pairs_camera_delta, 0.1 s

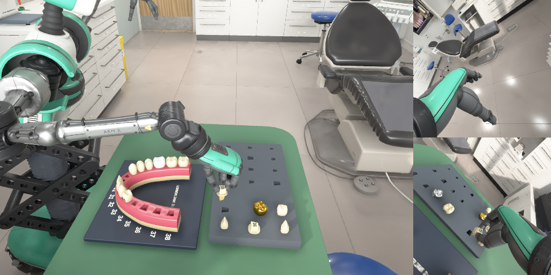R 36 113 701, 0 84 54, 98 -10 15, 1, tips 15 35 124, 16 59 125, 7 44 64, -10 41 57, -22 41 52. L -291 -550 1397, 1 84 55, -97 13 -18, 96, tips 15 12 123, 21 -106 124, 4 -106 125, -13 -107 122, -28 -104 102. Base. Camera 584, -1 -84 -55

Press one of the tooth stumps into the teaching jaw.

R: position x=-14 y=-11 z=-12 rotation rx=-0.1 ry=-8.4 rz=-5.5 grip=-1 thumb thumb_x=+2 thumb_y=+16 thumb_z=-6 index index_x=+2 index_y=-16 index_z=-6 middle middle_x=+0 middle_y=+1 middle_z=-1 ring ring_x=+0 ring_y=+1 ring_z=-1 little little_x=+0 little_y=+0 little_z=+0 | L: position x=+0 y=+0 z=+0 | base forward=+0 left=+0 turn_left=+0.0
